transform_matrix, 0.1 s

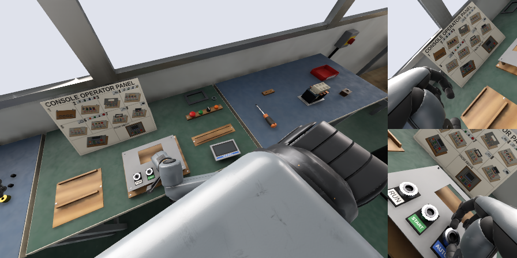R 365 -23 57, 1 0 -100, 100 7 1, 13, tips 16 26 108, 26 67 110, 6 45 64, -14 43 56. L 419 394 291, 0 0 -100, -91 42 0, 19, tips 18 -21 108, 26 -70 109, 6 -44 75, -13 -40 67. Base. Head -33 57. Camera 108 -36 715, 46 -29 -84, -54 -84 0
right matrix: -0.071 0.997 0.011 0.365 0.997 0.071 -0.004 -0.023 -0.005 0.011 -1.000 0.057; gripper: 0.013; thumb: 0.016 0.026 0.108; index: 0.026 0.067 0.110; middle: 0.006 0.045 0.064; ring: -0.014 0.043 0.056
left matrix: -0.416 -0.910 0.000 0.419 -0.910 0.416 0.000 0.394 0.000 0.000 -1.000 0.291; gripper: 0.019; thumb: 0.018 -0.021 0.108; index: 0.026 -0.070 0.109; middle: 0.006 -0.044 0.075; ring: -0.013 -0.040 0.067
base: 0.000 0.000 0.000
head: -0.570 1.000

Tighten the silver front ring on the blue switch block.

right matrix: -0.281 0.960 0.011 0.367 0.960 0.281 -0.013 -0.023 -0.016 0.007 -1.000 0.056; gripper: 0.015; thumb: 0.015 0.024 0.108; index: 0.026 0.069 0.109; middle: 0.006 0.044 0.064; ring: -0.013 0.043 0.056
left matrix: -0.415 -0.910 0.000 0.420 -0.910 0.415 0.001 0.393 0.000 0.001 -1.000 0.291; thumb: 0.018 -0.022 0.108; middle: 0.006 -0.044 0.074
head: -0.569 1.000
